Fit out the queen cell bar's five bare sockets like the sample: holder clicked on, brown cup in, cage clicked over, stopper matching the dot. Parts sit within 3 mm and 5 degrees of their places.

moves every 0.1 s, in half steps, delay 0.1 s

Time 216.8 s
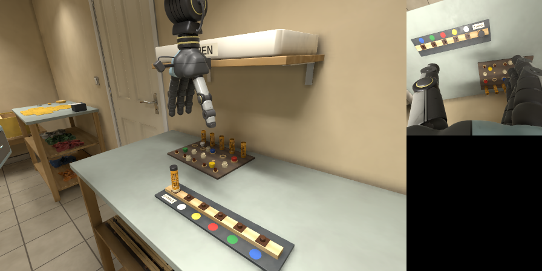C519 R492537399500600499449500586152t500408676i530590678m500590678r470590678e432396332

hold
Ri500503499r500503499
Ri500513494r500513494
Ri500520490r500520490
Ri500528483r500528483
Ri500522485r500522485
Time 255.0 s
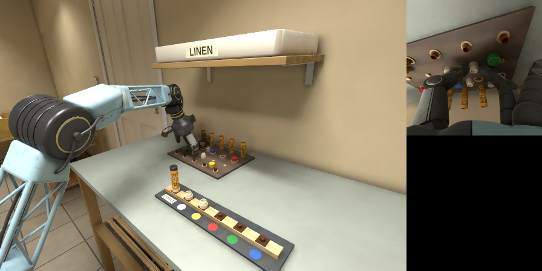C519 R486597475529594518458496591017t500477676i530623658m500517679r470624657e423529355

Rt500501500m500497499
Rt500504498i500499501m500493496r500497503
Ri500496504r500493506
Rt500506498i500494505m500492497r500493506
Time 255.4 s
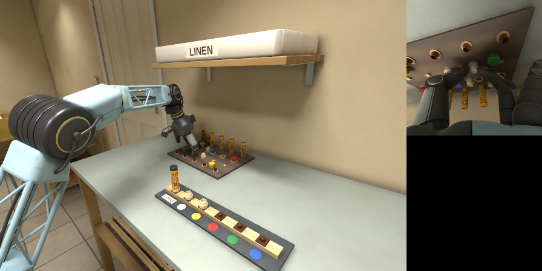C519 R486597475529594518458496591015t500478676i530622659m500516678r470622659e423529355

Ri500494505r500493506
R499492498i500494504r500493505
R499478496
R499464477t500504499i500496503m500493498r500498502
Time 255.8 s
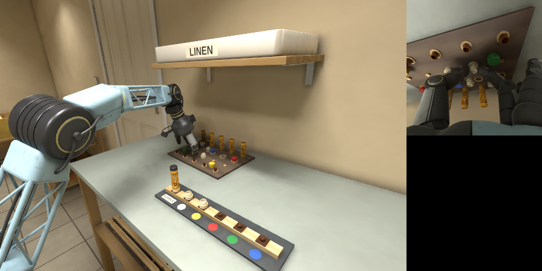C519 R486595475529594518458496591014t500479676i530614666m500516678r470613667e422529355

R498462449500502500500i500495504m500494498r500497502
R497466418500504500500i500495503r500498501
R501476399500506500500i500499500r500499500
R506480389500506500500r500499500
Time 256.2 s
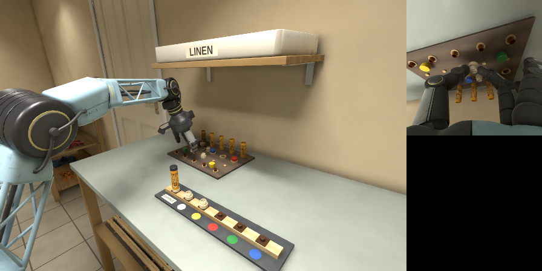C519 R486589460530594518460496591014t500478676i530609669m500516678r470610668e415523344

R512482387498506501500i500501499
R515482388498506501500
R520482389498508501500
R523480389498508501500
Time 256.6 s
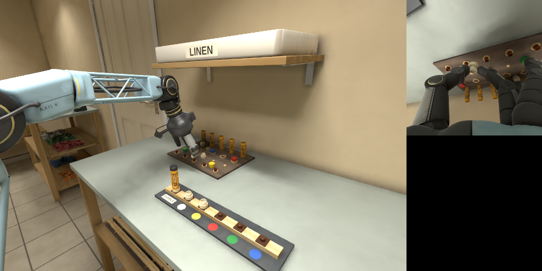C519 R488585438531594516464496593014t500478676i530610668m500516678r470610668e401517332

R529482390498508501500m500493498
R530484389498506501500i500498501r500499501
R532486391498506501500i500497502r500498501
R532490391498508501500
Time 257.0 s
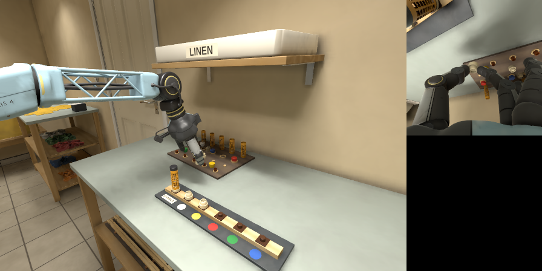C519 R495582413531594515468496595014t500478676i530608669m500516679r470608669e390514325

R532494391500508500500t500505498i500498502m500492497r500498502
R529498390499506498500t500504499i500499501m500494498r500500501
R529504388497506499500i500501499r500501500
R528510389497508499500i500502499r500501499
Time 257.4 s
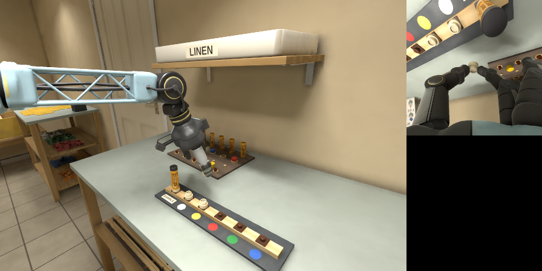C519 R500582393532594513472496596014t500478676i530607670m500516679r470608670e381513321

R528516389498508501500r500502498
R525518395500506500500
R523520404500506500500
R515520421
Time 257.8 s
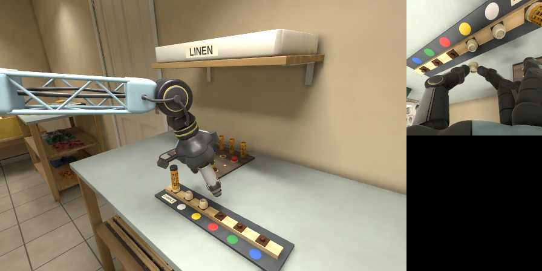C519 R505585372532594513476495597014t500478676i530610669m500516679r470610668e377513319

R511516440i500501499
R508514461497502499500
R506508480
R502506492
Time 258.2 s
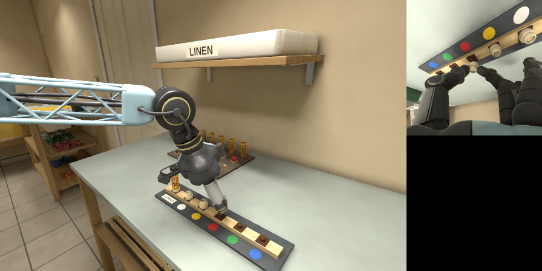C519 R507588363533594511478496597014t500478676i530610668m500516679r470610668e375513319

R501504497
hold
hold
R499508503t500507498i500498501m500490497r500498501
R498516504t500509497i500494504m500488495r500493504
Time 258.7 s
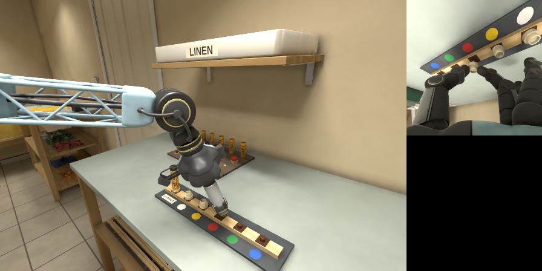C519 R507588363533594511478496597014t500478676i530610668m500516679r470610668e376513319

R498524504i500492505m500487495r500492505
R498526501i500492505r500492504
R500526500t500509497i500493503m500486495r500492504
R500530500t500510496i500495502m500484493r500493503
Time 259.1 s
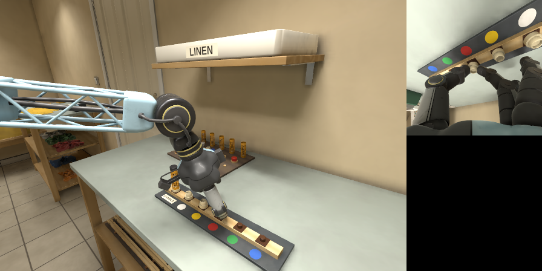C519 R507592363533594511478496597013t500479676i530602673m500515678r470601673e376513319

R503534501i500496502m500485494
R503532501t500508497i500501500m500487495r500501500
R501532502t500505499i500506497m500491498r500508497
Ri500510494r500512494
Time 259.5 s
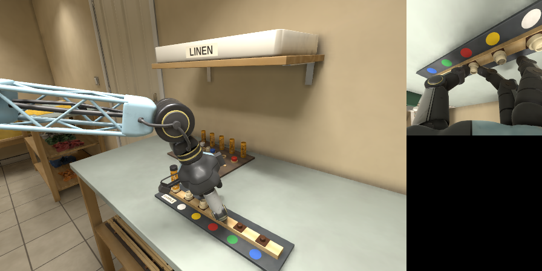C519 R507594363534593511478496597013t500480675i530599674m500516677r470598674e376513319

Ri500511494r500511494
Rt500505499i500509494r500508495
Ri500506496r500506496
hold
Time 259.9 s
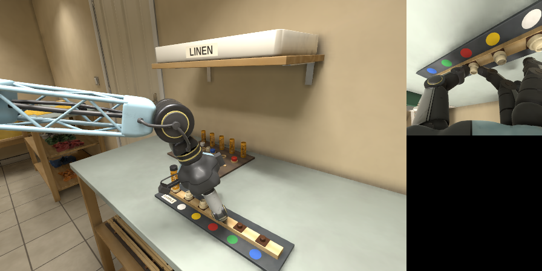C519 R507594363534593511478497597014t500479675i530611668m500516677r470610668e376513319

hold
R500514500
R500502500
R500502500i500498502r500498501
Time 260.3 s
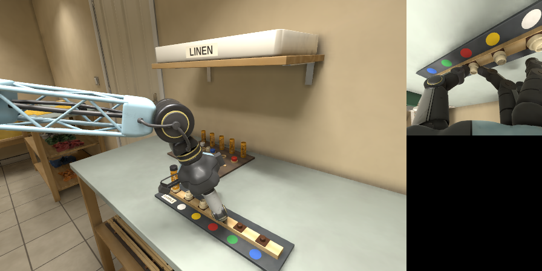C519 R507593363533594511478497597013t500479675i530613666m500516678r470613666e376513319

R500502500i500495503r500495503
R500500500t500505499i500493504r500493504
R500498500t500504499i500496502m500493498
R500496500m500494498r500498501
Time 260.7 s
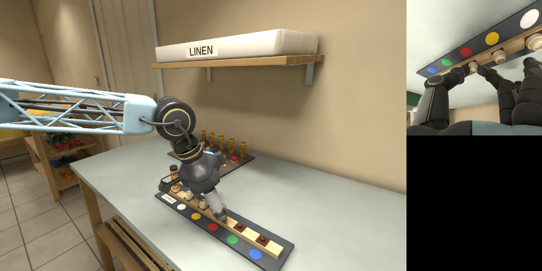C519 R507593363533594511478496597014t500479676i530607670m500516679r470607670e376513319

R500496500t500503499i500502499r500502499
R500496500i500504498m500495498r500504498
Ri500505497r500505497
Ri500504497r500505497
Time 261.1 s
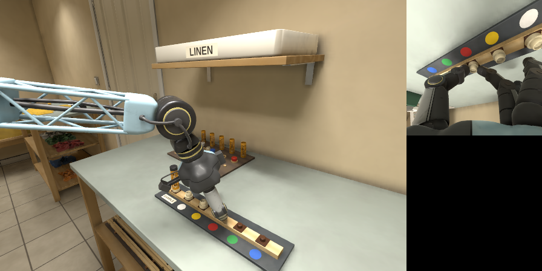C519 R507593363532594511478496597014t500478676i530611668m500516679r470610668e376513319

Ri500504497r500505497
Ri500504497r500504497
Rr500503498
Ri500503498m500496499
R500488500t500501500i500501500m500498499r500501500
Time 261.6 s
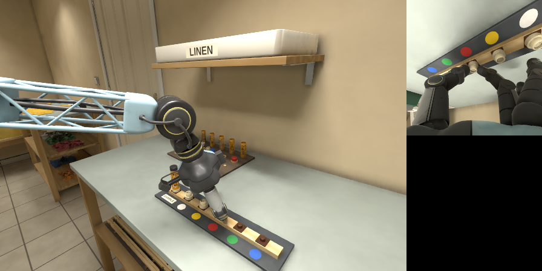C519 R507593363533594511478496597014t500478676i530615664m500516679r470616664e376513319

R500474500t500499500i500499501m500499500r500498501
R499462510501496502500m500501500
R501460531499488503500t500497500i500501499m500505500r500501499
R501466549497478507500t500494500i500506495m500508500r500507495
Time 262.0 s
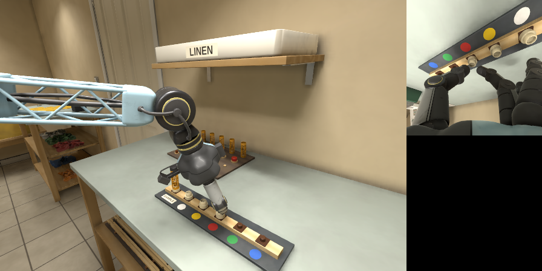C519 R507586366531594512474496597016t500477676i530615665m500517679r470614665e377513319

R503476563494472509500t500491500i500508494m500510500r500508494
R503488567495468510500t500490500i500507494m500511500r500506495
R502498573495464510500t500493500r500503497
R501506571495464510500t500497500i500502498r500504496
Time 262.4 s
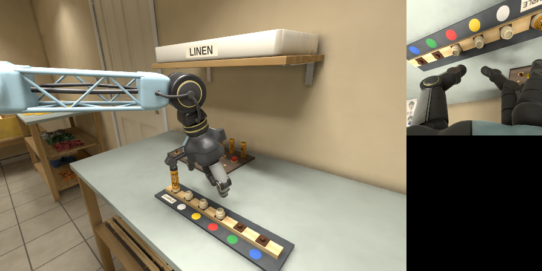C519 R507583379522596514454497589037t500468676i530623658m500528679r470621660e387514320

R500516574492464510500t500501500
R501522571491466508500t500501500i500501499
R499526572493464507500
R500528567493464507500
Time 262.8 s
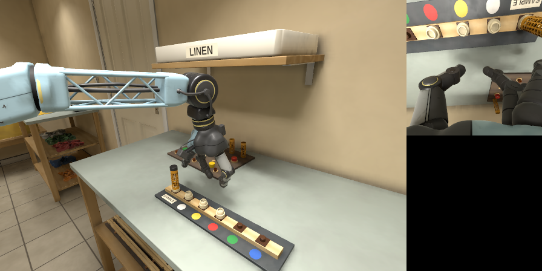C519 R507586393513598513434499575039t500468676i530624657m500530679r470621660e400516324

R499530568491464508500
R500526569490466507500e562520536
R501522571490466507500e560522540
R503518574491466504500
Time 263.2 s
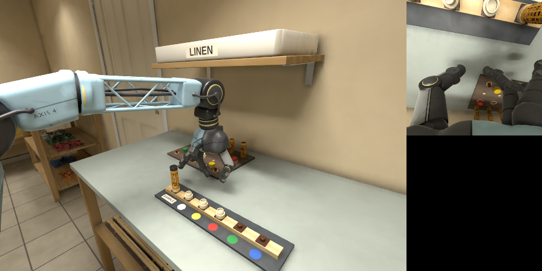C519 R507591407505600508417499556039t500468676i530624657m500530679r470621660e412520331

R507512572491464504500
R505506571491466504500
R506500568491470504500
R506498561492478503500
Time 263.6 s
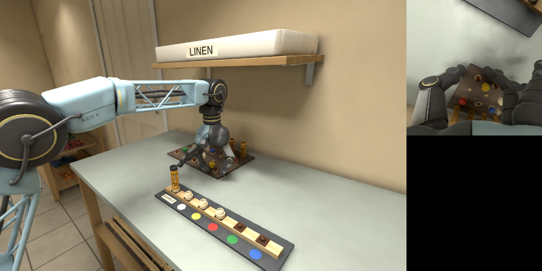C519 R508593421501600502406500535039t500468676i530624657m500530679r470621660e425526340

R506496549496486501500
R504496536
R503498522
hold
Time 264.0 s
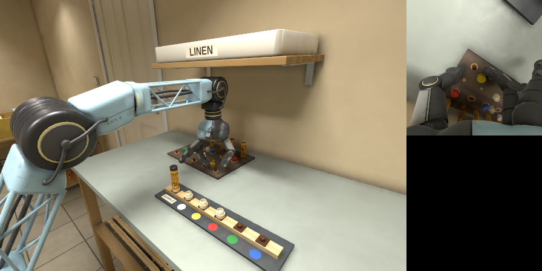C519 R509592429500600499404500529039t500468676i530624657m500530679r470621660e430530345

R499500503
R500500500
hold
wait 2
R500510500t500504500m500495500r500504496
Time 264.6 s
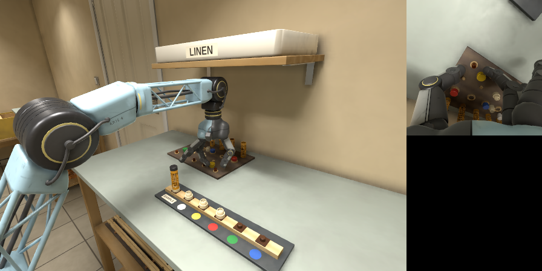C519 R509592430500600500404500530039t500468676i530624657m500530679r470621660e430530346

R500520500t500505500m500494500
R500524500t500505500m500494500
R500518500t500505500m500494500r500504496
R499510498t500505500m500494500
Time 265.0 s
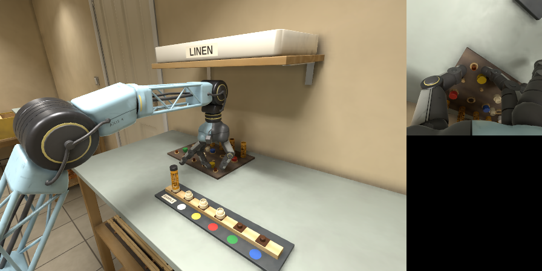C519 R509596430500600500404500530028t500473676i530624657m500524679r470620661e430530345

R500506500t500505500m500494500
Rt500505500m500494500
R500502500t500505500m500494500
Rt500505500m500494499
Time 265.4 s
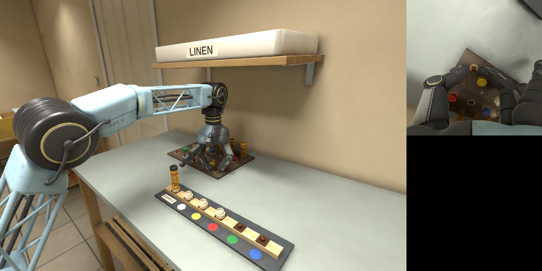C519 R509597430500600500404500530016t500478676i530624657m500518679r470620661e430530345

Rt500505500m500493499
Rt500505500m500494499
Rt500501499m500498499
Rt500503498i500498502m500494497r500503497
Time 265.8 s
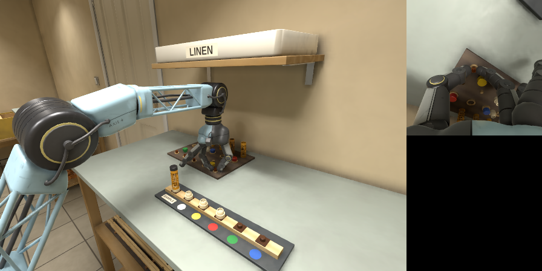C519 R509597430500600500404500530009t500482676i530624657m500514679r470620661e430530345

Rt500506498i500493506m500491496r500499501
Rt500506498i500493506r500495504
R500492500i500492506r500493505
R501480497i500492506r500493505
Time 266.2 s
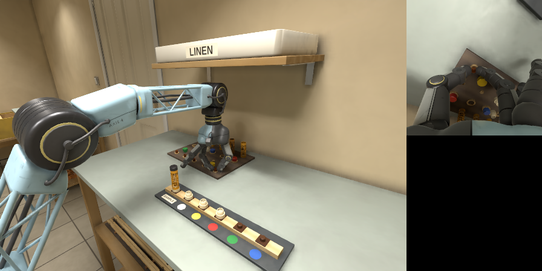C519 R509597430500600500404500529008t500482676i530618662m500513678r470616664e430530345

R501474483i500492506r500493505
R504482462i500492505r500492505
R508496435i500492505
R514510415i500492505
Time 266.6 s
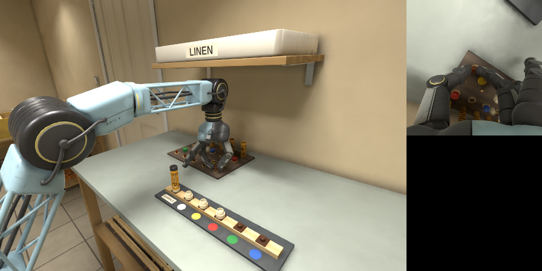C519 R509593425500600500404500529008t500482676i530609669m500513678r470607671e428527341

R521512400i500492505r500496502
R529508398i500492504r500496502
R533494397r500495502
R537482399i500496502r500496502
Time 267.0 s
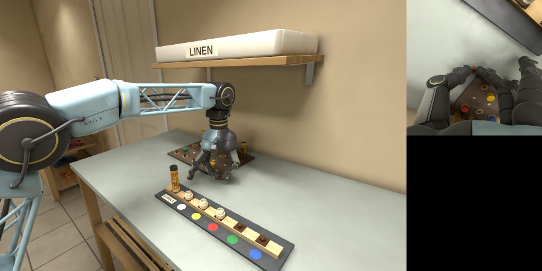C519 R514595405500600500404500529008t500482676i530599674m500513678r470602673e423524332

R534468402i500496501r500496502
R526464402i500497501r500496502
R506462400
R485470400
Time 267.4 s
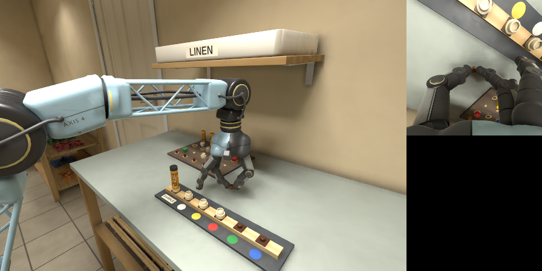C519 R520589385500600500404500529008t500482676i530594676m500513678r470597676e419521326

R465480410
R455490424
R456498443
R463504457
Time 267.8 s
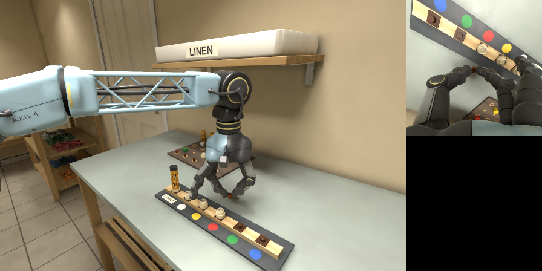C519 R513586368500600500404500529008t500482676i530594676m500513678r470596676e405517321

R474504474
R486504485
R492502495
hold
